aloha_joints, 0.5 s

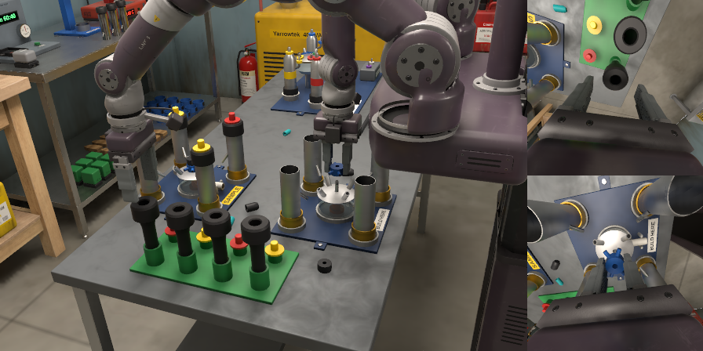R joints -38 14 61 106 -5 0 -47, 243 -44 130, 0 0 -100, -100 -2 0, 31. L joints 6 47 27 59 0 47 0, 558 246 195, 0 0 -100, -11 99 0, 74. Torso joints 858. Base. Camera -17 951 681, 36 -80 -48, -93 -37 -6
[0.113, 0.818, 0.479, 1.029, -0.003, 0.813, 0.002, 0.79, -0.671, 0.236, 1.061, 1.850, -0.091, -0.006, -0.826, 0.33, 0.858, 0.000, 0.000, 0.000]

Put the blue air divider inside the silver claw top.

[0.113, 0.817, 0.479, 1.029, -0.003, 0.813, 0.002, 0.79, -0.672, 0.277, 1.163, 1.727, -0.033, -0.028, -0.897, 0.28, 0.858, 0.000, 0.000, 0.000]
